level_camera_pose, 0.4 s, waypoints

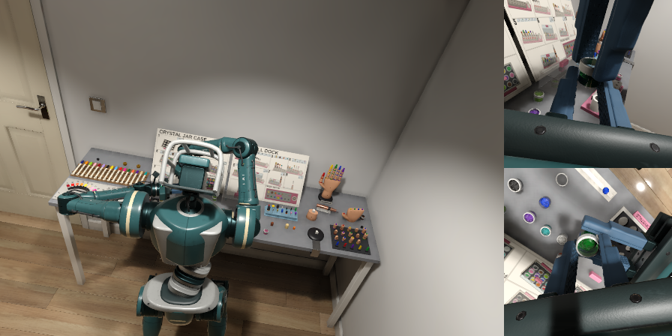R -151 1152 1241, -1 100 0, -65 0 -76, 25. L -149 1181 1241, 97 0 25, 25 -1 -97, 23. Base. Camera 1369, 10 63 77, 99 -16 0
R462788560499600500435500424025 L463795560597500525525499403023 B500500500

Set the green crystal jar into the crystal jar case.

R462788560499600500435500424000 L463795560597500526526499403000 B502566482
